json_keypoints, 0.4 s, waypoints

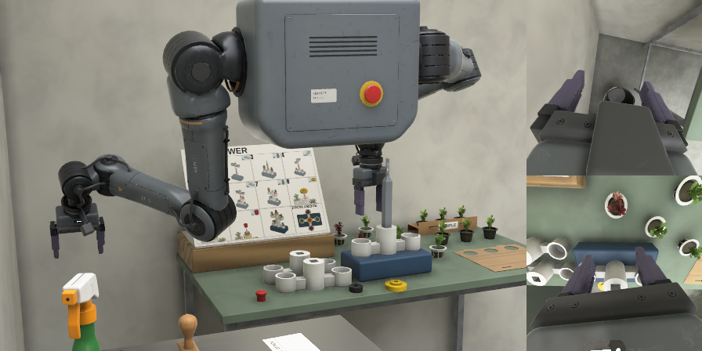R 503 -364 164, -1 0 -100, 21 -98 -1, 66. L 448 460 151, 43 0 -90, 0 -100 0, 94. Base. Camera -1228 534 624, 93 -31 -18, -32 -95 -2
{"right": {"points": [503.9, -364.8, 284.5, 493.8, -322.2, 164.7, 512.3, -406.6, 164.2]}, "left": {"points": [396.1, 459.4, 259.1, 448.2, 402.6, 150.9, 448.0, 516.6, 151.0]}, "base": [0.0, 0.0, 0.000]}

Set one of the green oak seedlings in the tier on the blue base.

{"right": {"points": [525.0, -453.6, 246.4, 536.2, -411.7, 126.5, 512.5, -494.8, 126.3]}, "left": {"points": [395.8, 459.6, 259.0, 447.9, 402.8, 150.8, 447.7, 516.8, 151.0]}, "base": [0.0, -0.1, 0.000]}
